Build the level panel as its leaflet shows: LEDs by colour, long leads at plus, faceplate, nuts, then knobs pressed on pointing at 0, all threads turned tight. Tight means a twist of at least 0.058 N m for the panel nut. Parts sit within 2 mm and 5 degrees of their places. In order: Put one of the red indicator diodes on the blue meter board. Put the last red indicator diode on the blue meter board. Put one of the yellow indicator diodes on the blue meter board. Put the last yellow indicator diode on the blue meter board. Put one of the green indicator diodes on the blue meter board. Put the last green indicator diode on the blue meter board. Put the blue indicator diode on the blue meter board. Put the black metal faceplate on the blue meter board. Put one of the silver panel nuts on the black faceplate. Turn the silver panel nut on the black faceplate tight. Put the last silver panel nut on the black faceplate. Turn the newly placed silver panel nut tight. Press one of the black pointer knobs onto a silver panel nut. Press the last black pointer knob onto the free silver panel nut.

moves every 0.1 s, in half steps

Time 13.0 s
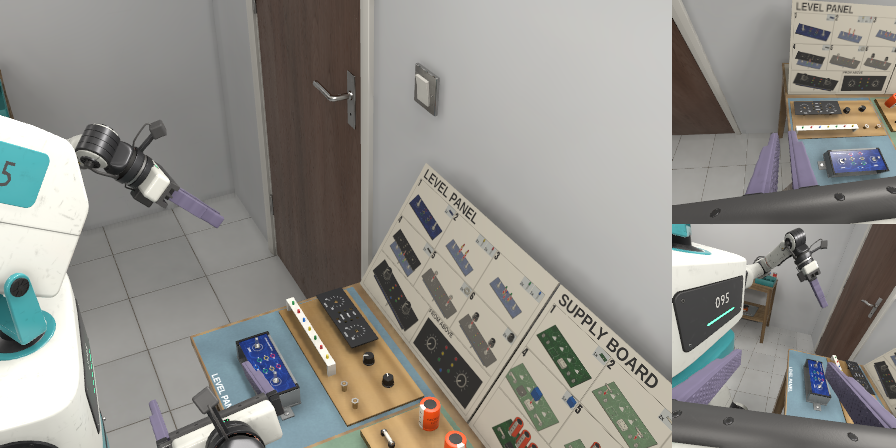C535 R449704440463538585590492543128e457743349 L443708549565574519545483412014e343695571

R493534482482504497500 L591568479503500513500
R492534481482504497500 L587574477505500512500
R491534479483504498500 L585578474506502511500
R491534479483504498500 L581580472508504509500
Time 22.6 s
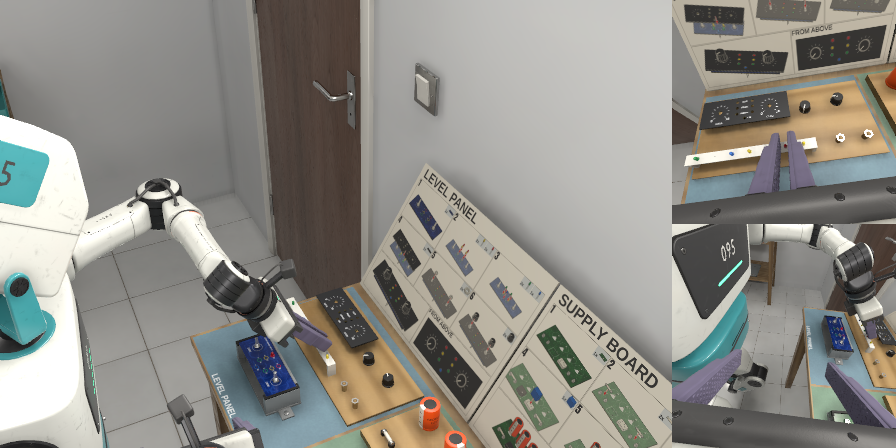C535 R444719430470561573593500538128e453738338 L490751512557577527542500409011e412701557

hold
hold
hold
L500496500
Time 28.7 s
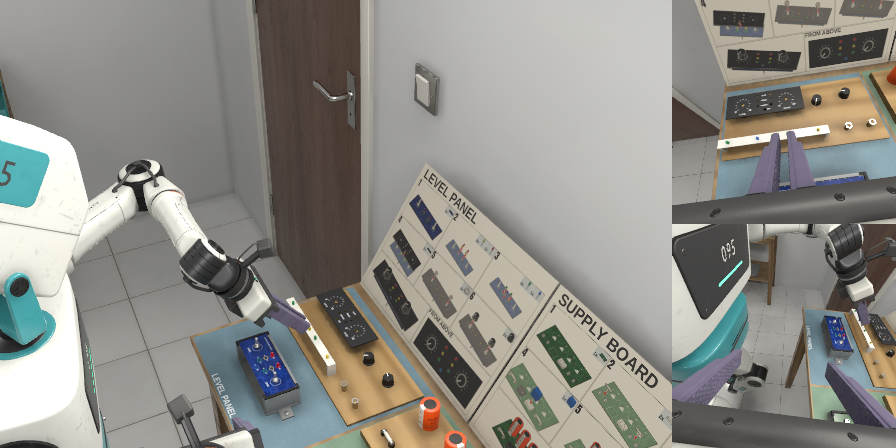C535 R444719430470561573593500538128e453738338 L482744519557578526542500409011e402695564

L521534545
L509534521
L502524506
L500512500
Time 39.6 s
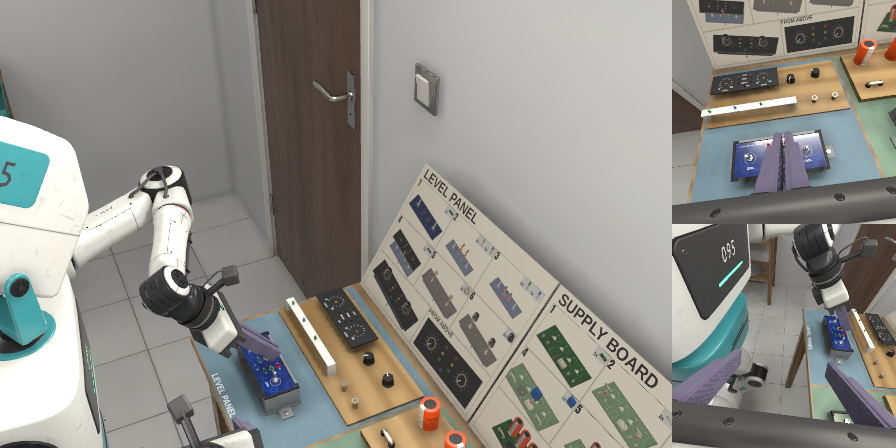C535 R444719430470561573593500538128e453739338 L468743497557578526542500409004e416692553

L500502500499500498500
L500502500500500497500
L500504500
L500504500
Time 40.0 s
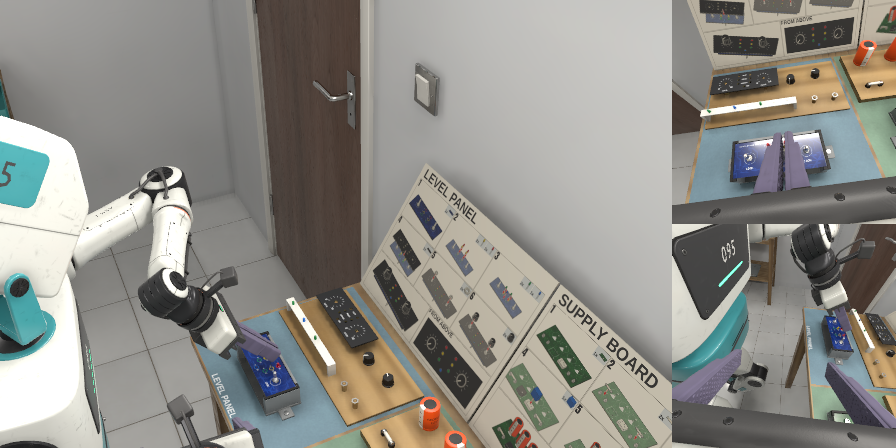C535 R444719430470561573593500538128e453739338 L468743497558577527542500409004e416693553

L500504500
L500504500
L500504500
L500504500
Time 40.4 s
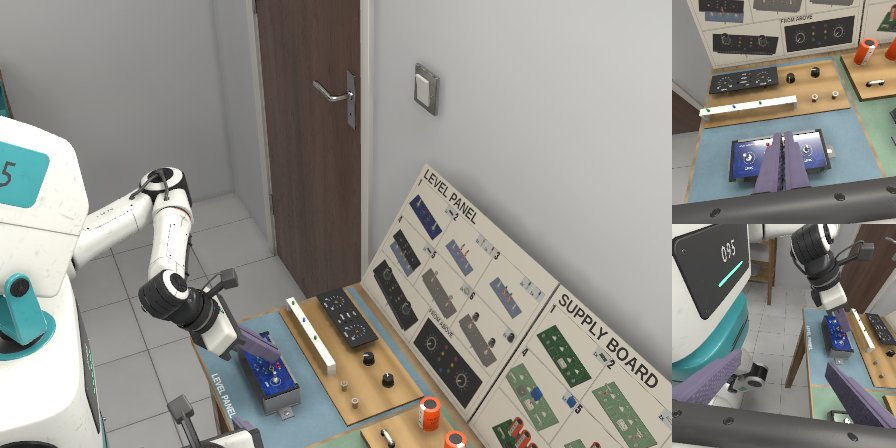C535 R444719430470561573593500538128e453739338 L468744497558577527542500409004e416693553

hold
hold
hold
Le498490501
L500500500504500502500
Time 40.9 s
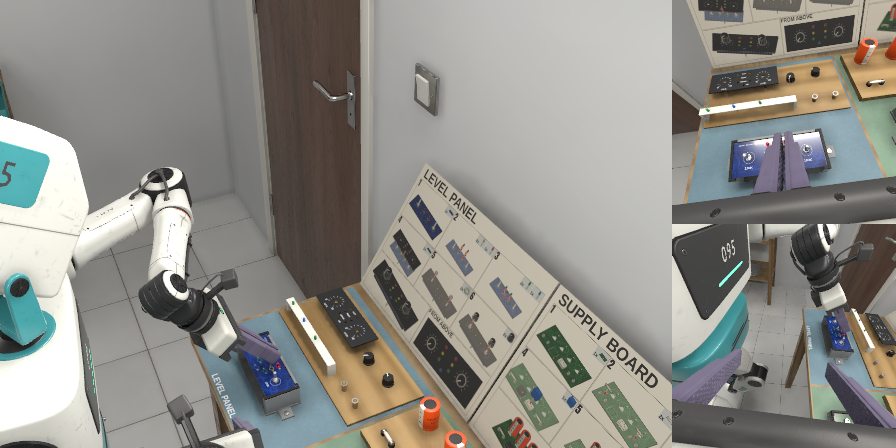C535 R444719430470561573593500538128e453739338 L468744497558577527542500409004e416693553

L500502500506500501500e508484491
L500504500e503482495
L500506500e500488497
L500510500498500501500e497498505
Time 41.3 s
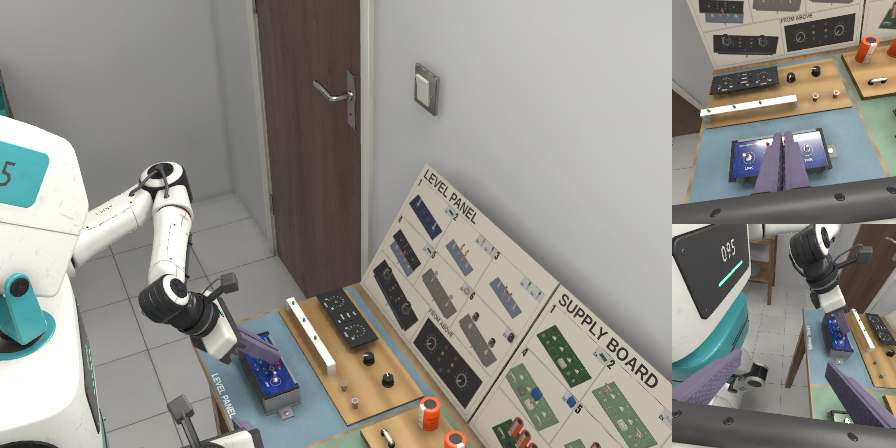C535 R444719430470561573593500538128e453739338 L468745497558577528542502409004e417690552

L500510500
L500510500497500500500
L500510500497500500500
L500510500
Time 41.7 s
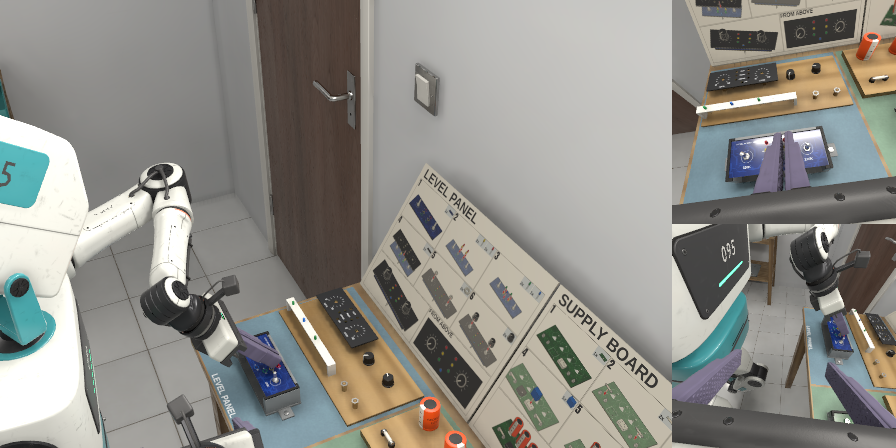C535 R444719430470561573593500538128e453739338 L468747497557577527542500409004e416691553

L500510500498500501500
L500508500
L498506501
hold
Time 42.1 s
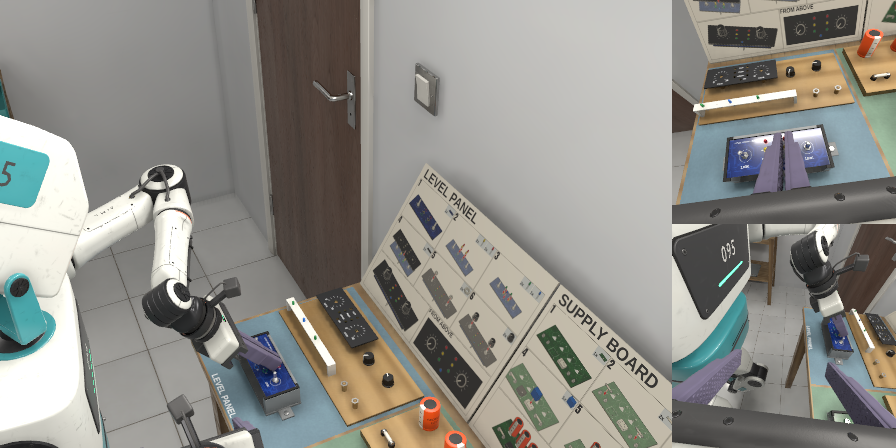C535 R444719430470561573593500538128e453739338 L468749497557578527542500409004e416692553

hold
L500500500500500500507
hold
hold
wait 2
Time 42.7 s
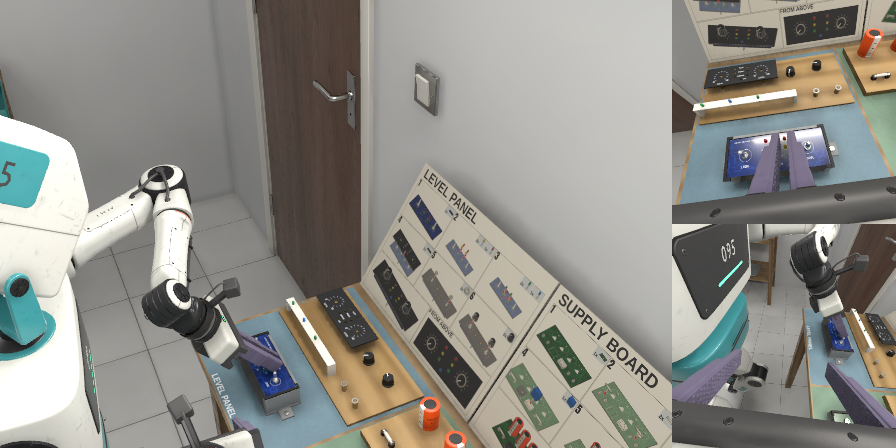C535 R444719430470561573593500538128e453739338 L468749497557578527542500409011e416692553

hold
L500498500
L500488500
L501476504
L504468530
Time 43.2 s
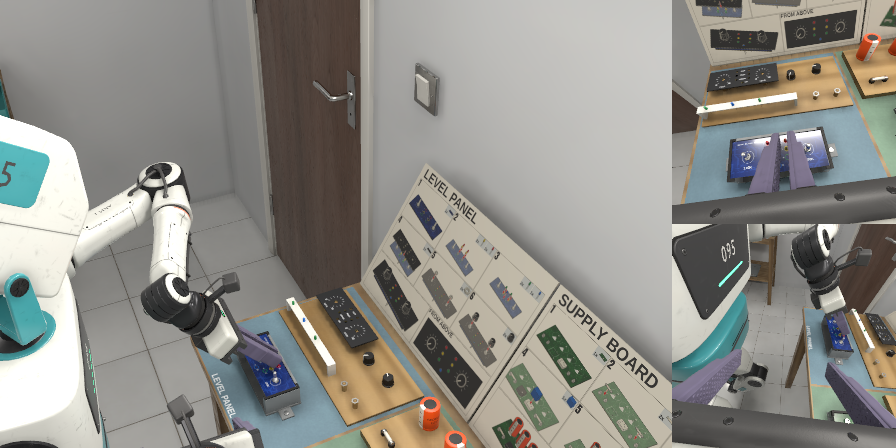C535 R444719430470561573593500538128e453739338 L468746498557578526542500409011e416691554

L510468559
L515482584498500501500
L516498598
L516506604e407512551
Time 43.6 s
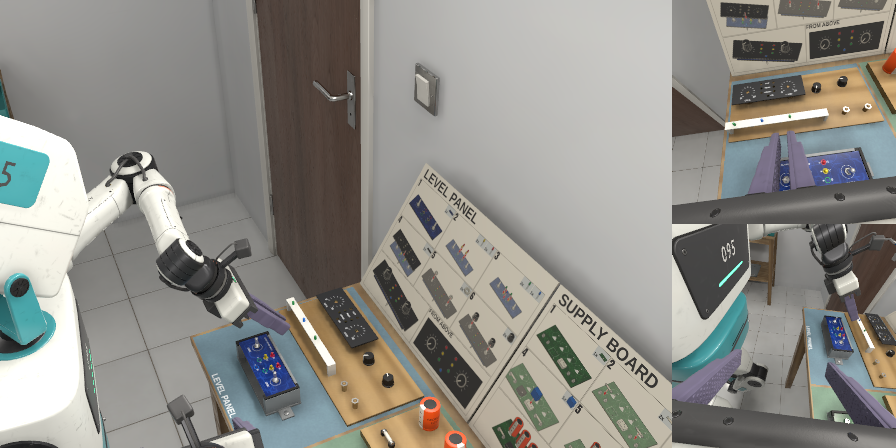C535 R444719430470561573593500538128e453739338 L472743517556578526542500409011e400691565

L516508604e414506537
L517506602500500500500
L516510598
L513524578
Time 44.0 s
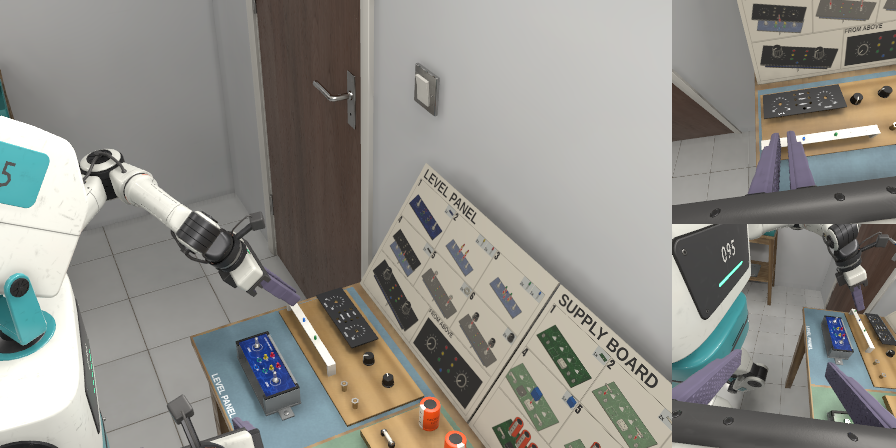C535 R444719430470561573593500538128e453739338 L475745539556579526542499409011e383693572

L508536550
L505532525
L501520507
L500510500501500502500
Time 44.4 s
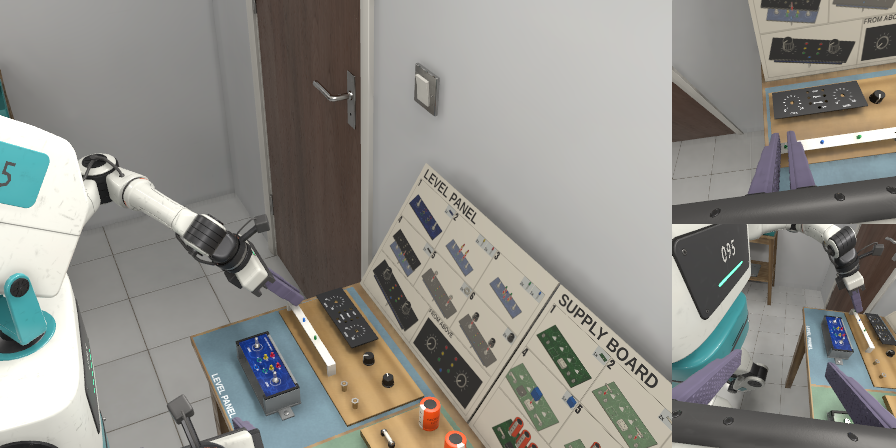C535 R444719430470561573593500538128e453739338 L476751544556579526542500409011e379696573

hold
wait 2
L500500500500500500495
hold
hold
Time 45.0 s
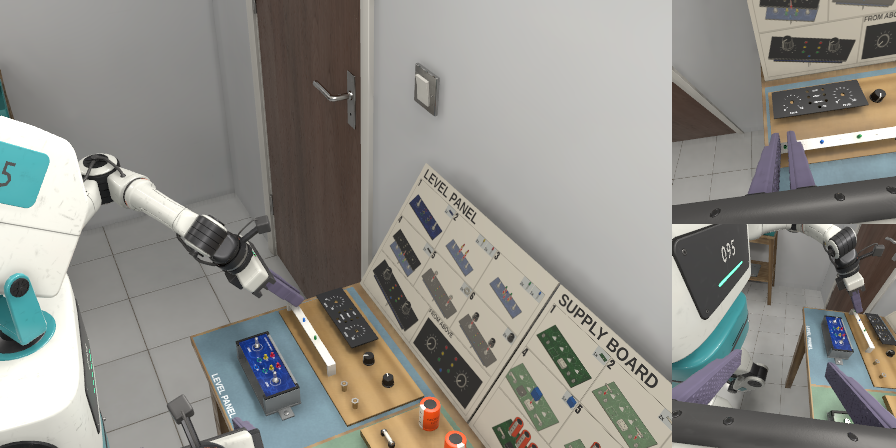C535 R444719430470561573593500538128e453739338 L476751544556579526542500409011e379696572

hold
L500496500
L500486500
L500474500
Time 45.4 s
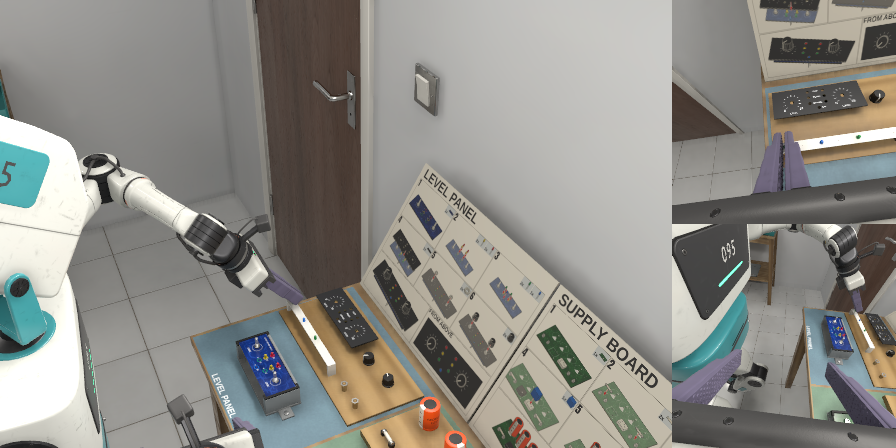C535 R444719430470561573593500538128e453739338 L476750544556579526542500409004e379696572

L498466501
L495460491
L490460472
L484472446
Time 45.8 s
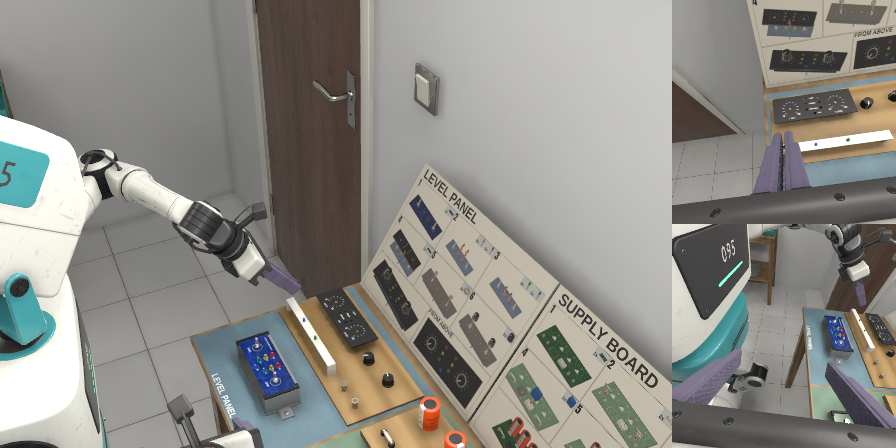C535 R444719430470561573593500538128e453739338 L475742541556579526542500409004e380693572

L476486424e539480488
L471496412
L470498408
L469500406
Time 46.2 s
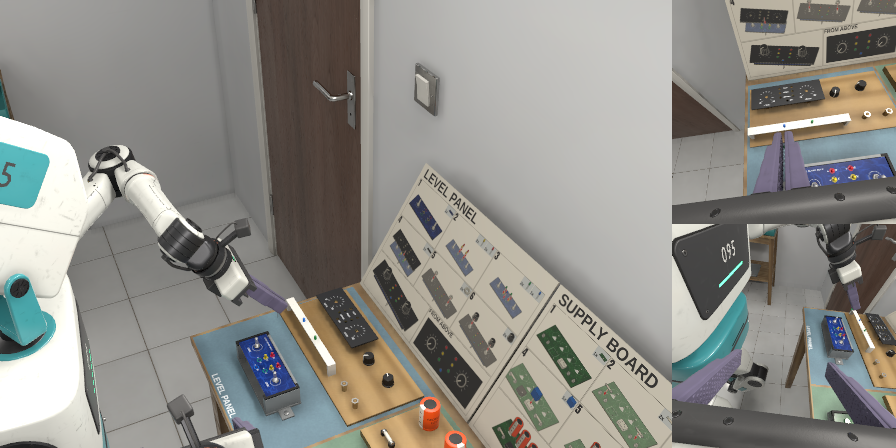C535 R444719430470561573593500538128e453739338 L469740523556579526542500409004e391689569

L470500408
L474502418
L478508435e559490464
L485516457e538492477
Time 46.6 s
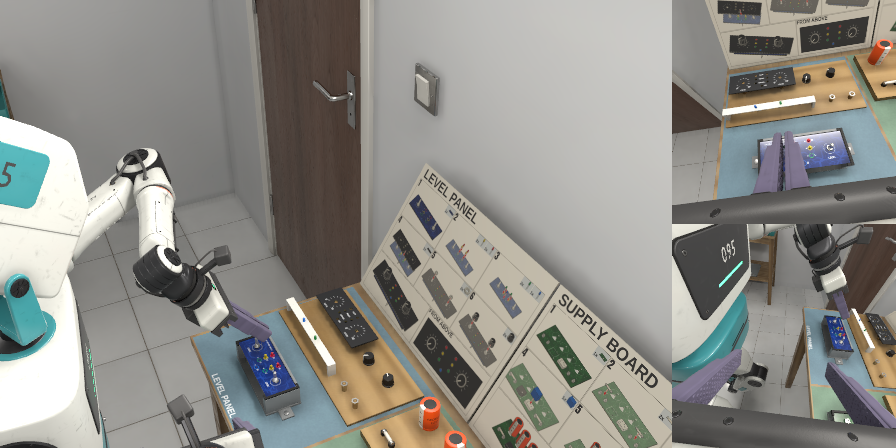C535 R444719430470561573593500538128e453738338 L463740505556579526542500409004e406687560

L495516481e518504490
L499512496e504506499
L500506500
hold
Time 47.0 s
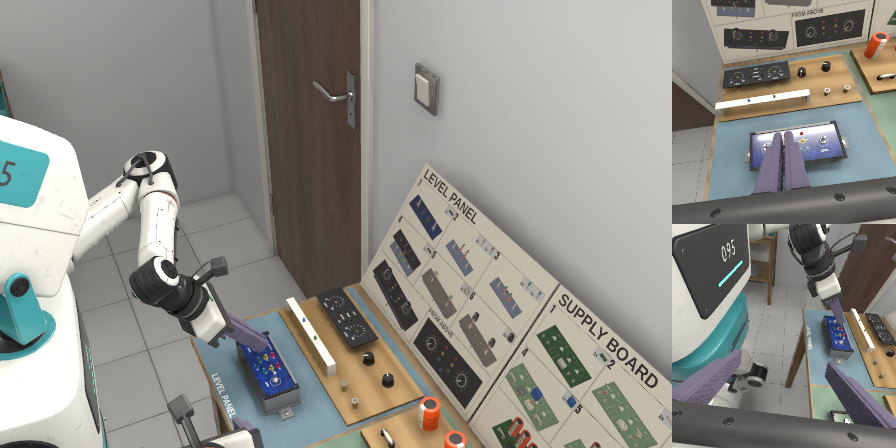C535 R444719430470561573593500538128e453738338 L462743503556579526542500409004e409687559

hold
L500502500497500500500
L500504500494500499500
hold
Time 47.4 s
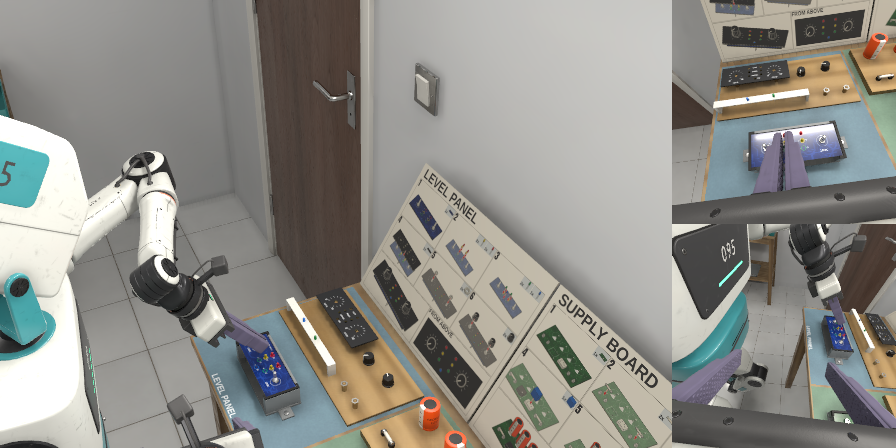C535 R444719430470561573593500538128e453739338 L462743503556579524542498409004e408688560

L500504500
L500504500
L500504500
L498504501
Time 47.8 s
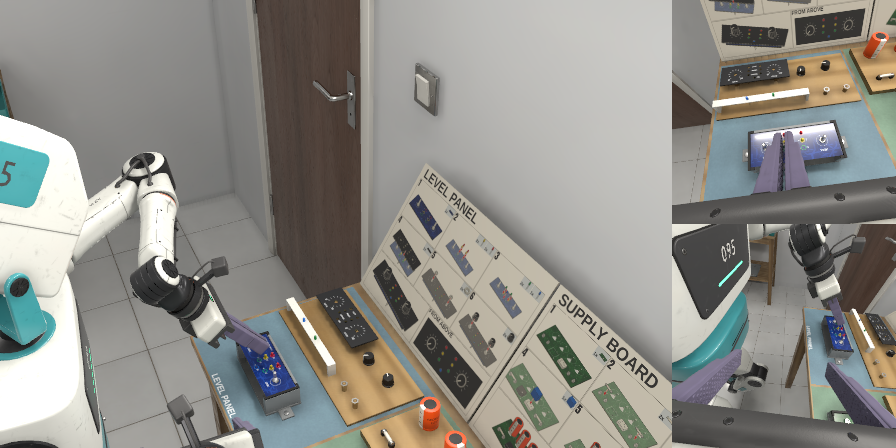C535 R444719430470561573593500538128e453739338 L462744503556579524542498409004e408688560

L500504500
hold
hold
hold
L500500500503500500500
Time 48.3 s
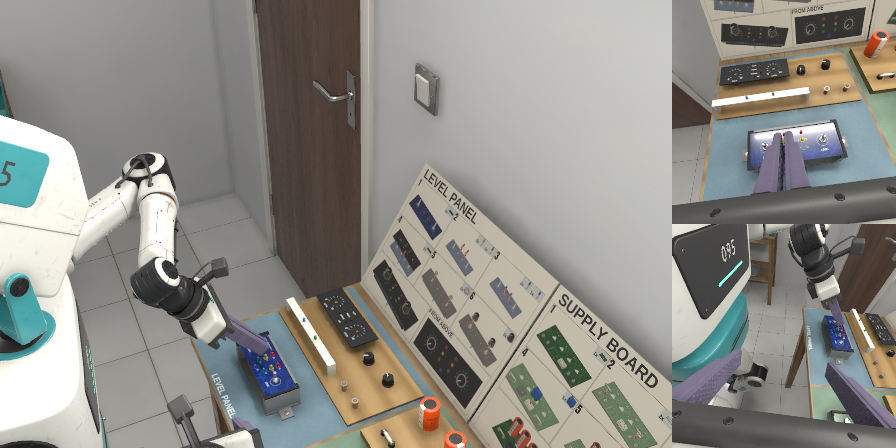C535 R444719430470561573593500538128e453739338 L462745503556579524542498409004e408689560

L500500500505500503500
L500502500505500503500
L500504500
L500506500
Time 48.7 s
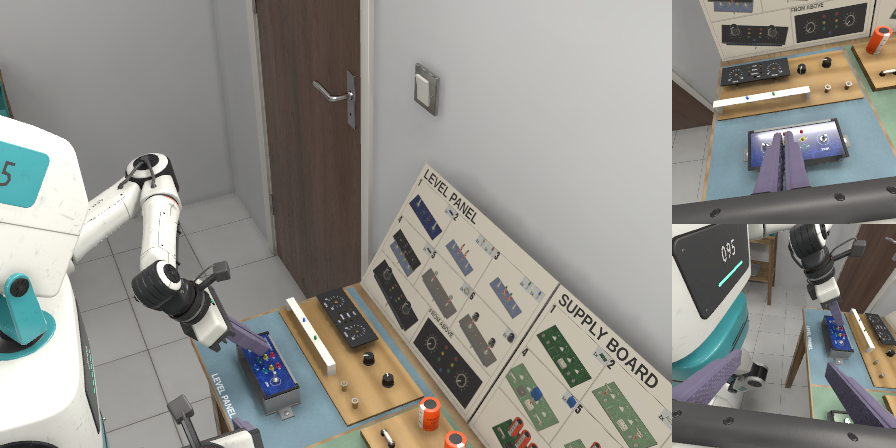C535 R444719430470561573593500538128e453739338 L462745503555579527542502409004e410688558

L500510500499500498500
L500512500
L498510501499500498500
L499510498499500498500
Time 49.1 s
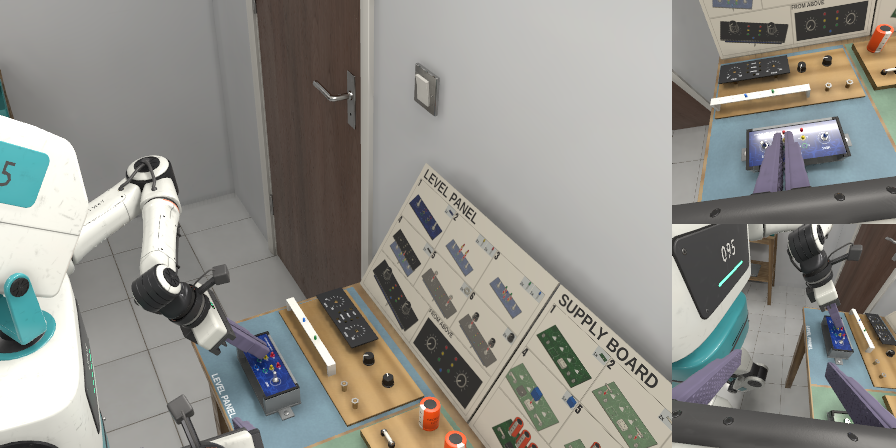C535 R444719430470561573593500538128e453739338 L462747503556579526542500409004e409690559

L500510500
L500510500
L500508500
L500504500
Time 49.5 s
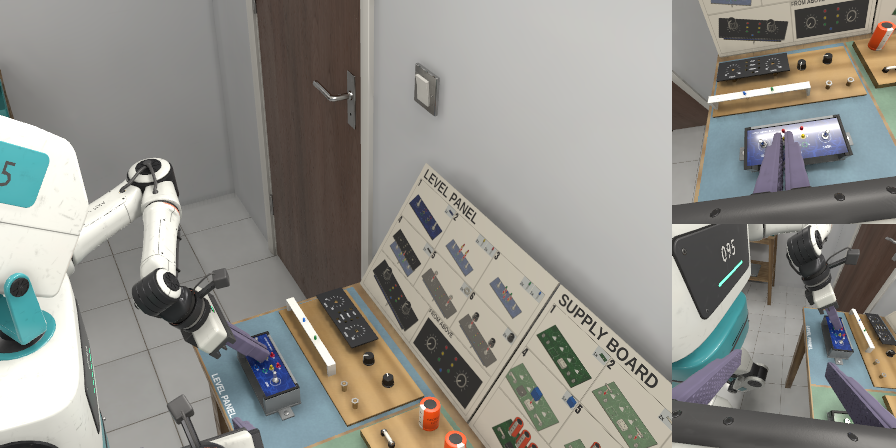C535 R444719430470561573593500538128e453739338 L462749503556579526542500409004e409691559

hold
hold
L500500500500500500507
hold
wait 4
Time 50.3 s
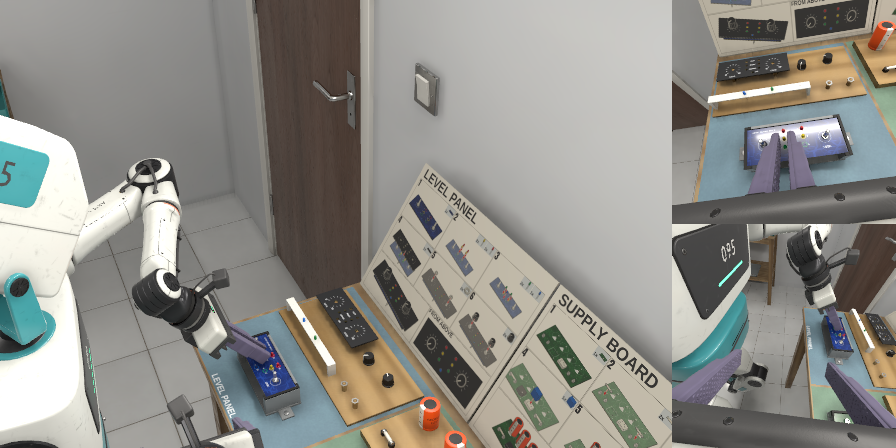C535 R444719430470561573593500538128e453739338 L462749503556579526542500409011e409691559

L500494500
L500484500
L511474507
L531466519
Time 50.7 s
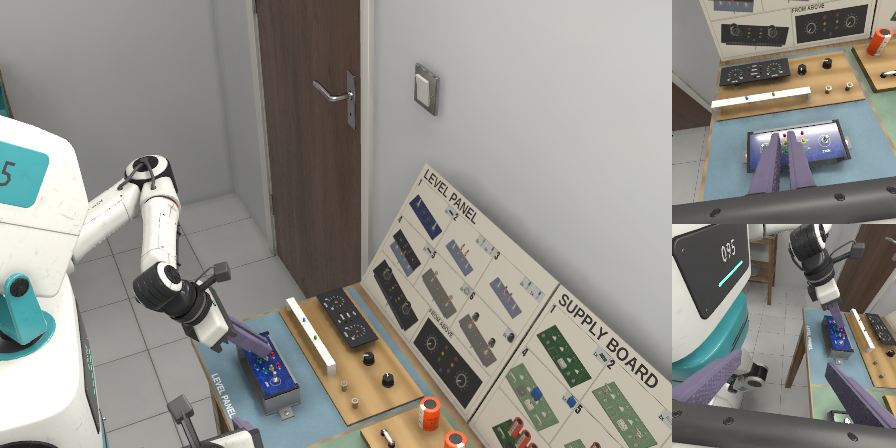C535 R444719430470561573593500538128e453739338 L464745504556579526542500409011e409690559

L551472530
L569490542e482498513
L579506549500500497500e486504509
L583512550
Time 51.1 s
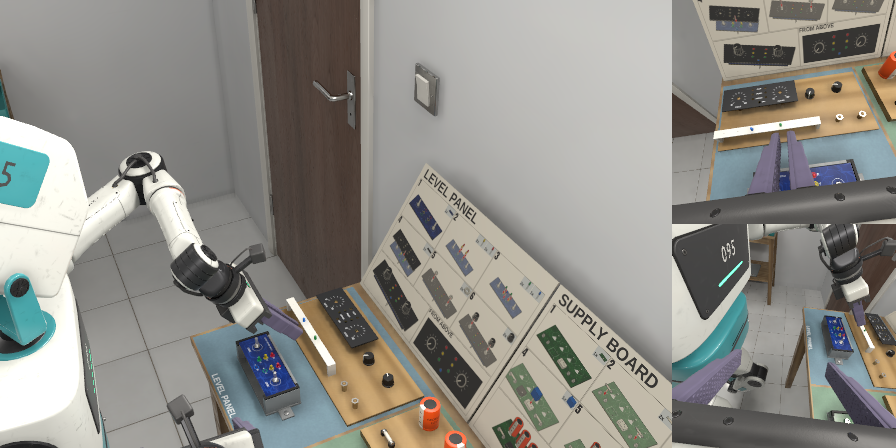C535 R444719430470561573593500538128e453739338 L479744513556579526542500409011e406689561

L567522540
L543534527
L520536512
L507526505
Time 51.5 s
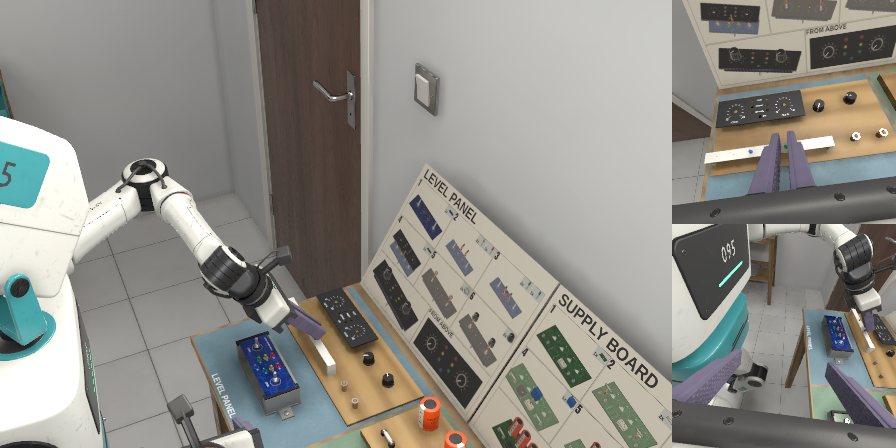C535 R444719430470561573593500538128e453739338 L487750518556579526542500409011e406693562

L501512502
L500504500
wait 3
L500500500500500500495
hold
hold
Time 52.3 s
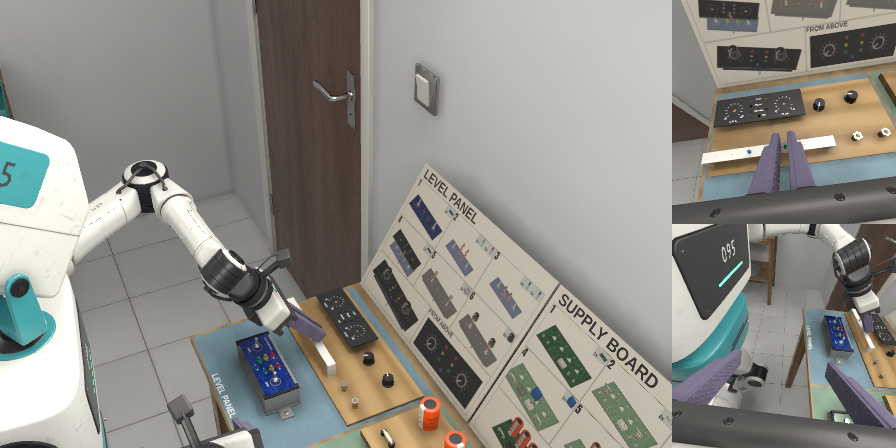C535 R444719430470561573593500538128e453739338 L488751518556578526542500409011e406694562

hold
hold
hold
L500496500
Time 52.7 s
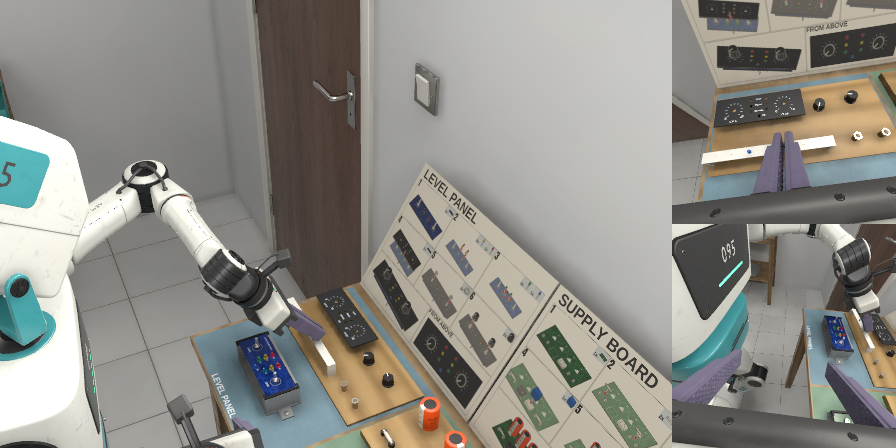C535 R444719430470561573593500538128e453739338 L488751518556578526542500409004e406694562

L499488498
L500474500
L500464500
L492460494
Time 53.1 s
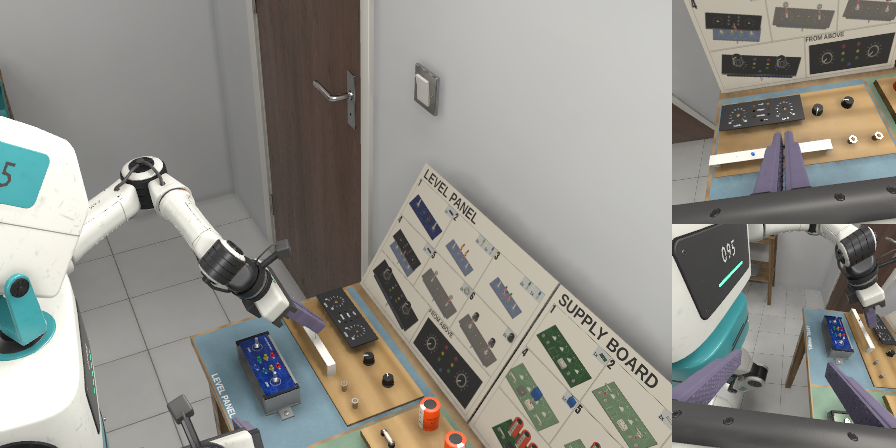C535 R444719430470561573593500538128e453739338 L487745518557578526542500409004e405692562

L479462481
L464470463e508472491
L446484444e518478485
L435494434e526486481
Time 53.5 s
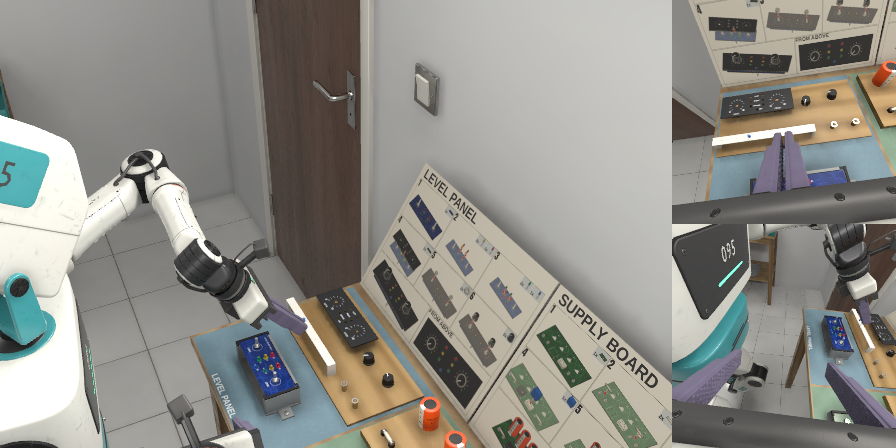C535 R444719430470561573593500538128e453739338 L478740508557578526542500409004e407687560

L434500433
L440504440
L452510451
L470514470
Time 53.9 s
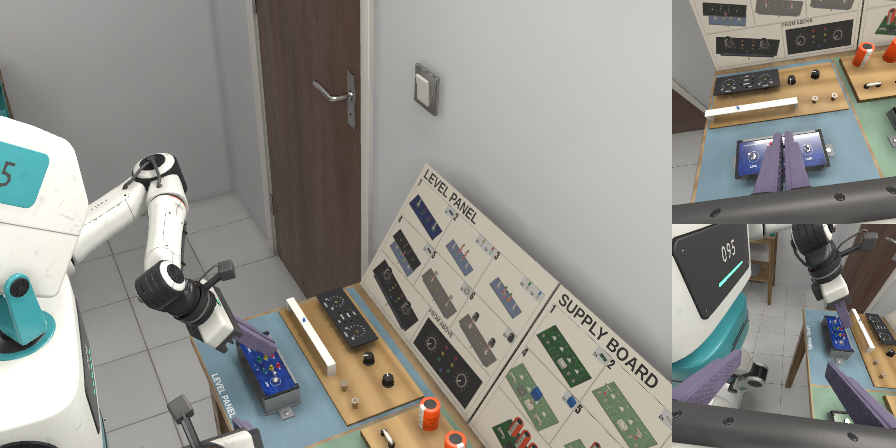C535 R444719430470561573593500538128e453739338 L466741497557578526542500409004e414686554

L487516487
L497514497
hold
hold
hold
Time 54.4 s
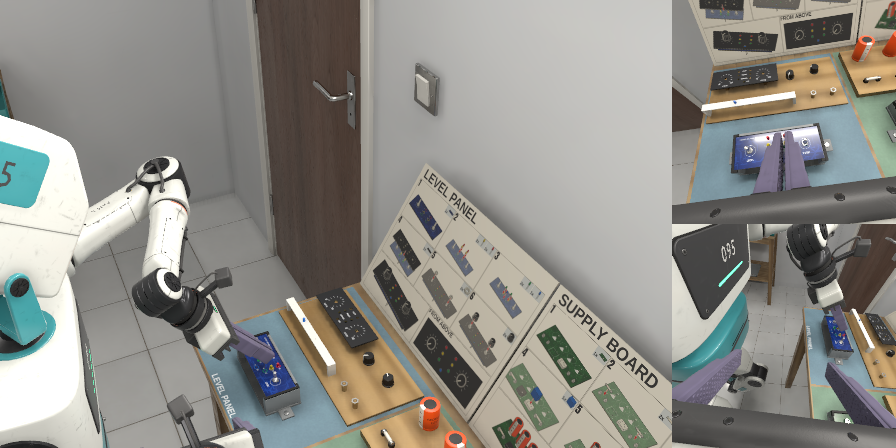C535 R444719430470561573593500538128e453739338 L465743496556578526542500409004e416687553

L500500500498500501500
L500502500497500503500
L500504500
L500504500
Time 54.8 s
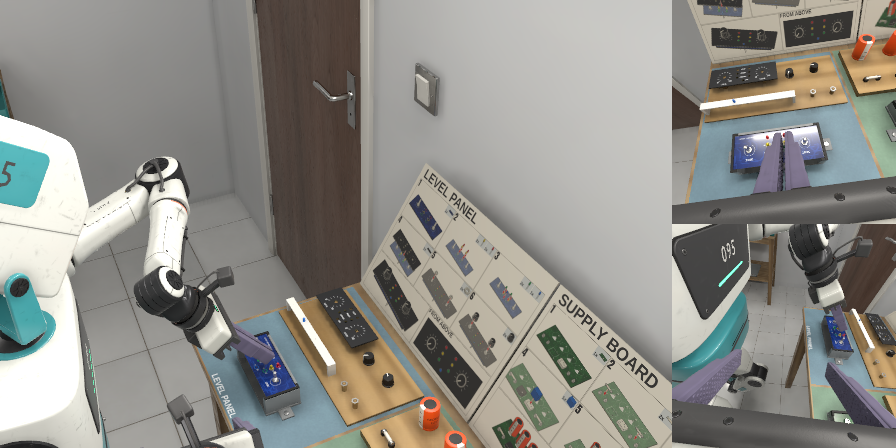C535 R444719430470561573593500538128e453739338 L465743496556579525542499409004e416687553

L500504500
L500504500
L500504500
L500504500
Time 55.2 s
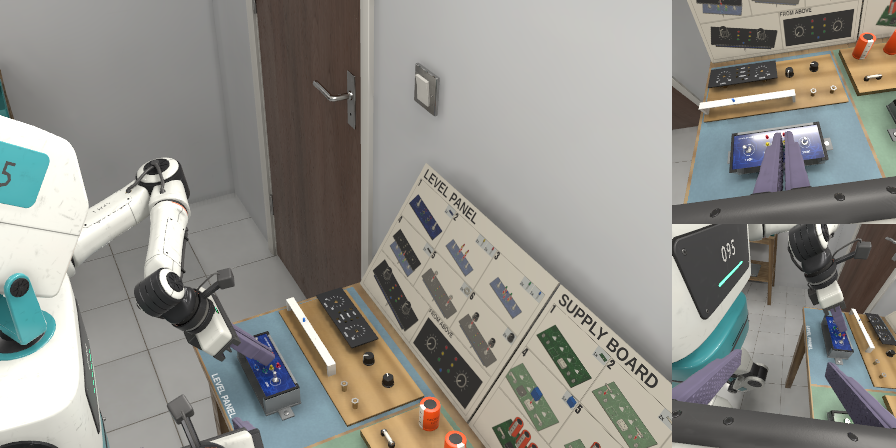C535 R444719430470561573593500538128e453739338 L465744496556579525542499409004e416688553

hold
hold
hold
L500500500501500502500
L500500500505500503500
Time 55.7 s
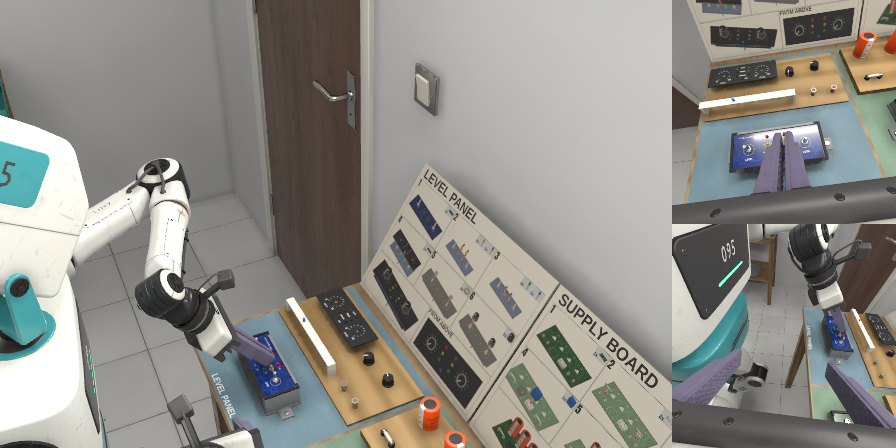C535 R444719430470561573593500538128e453739338 L465745496555579525542499409004e416688553

L500502500508500504500
L500504500
L500506500
L500508500499500498500
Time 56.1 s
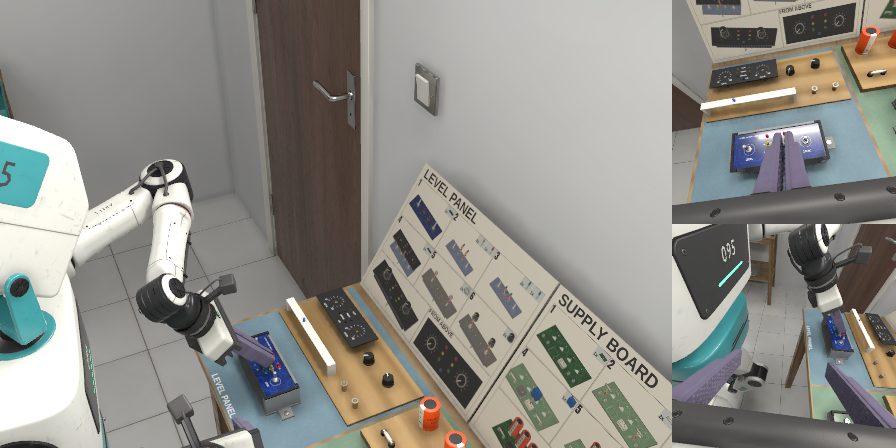C535 R444719430470561573593500538128e453739338 L465745496554579528542503409004e418688551

L500510500497500497500
L498512501497500497500
L498510501497500497500
L500510500
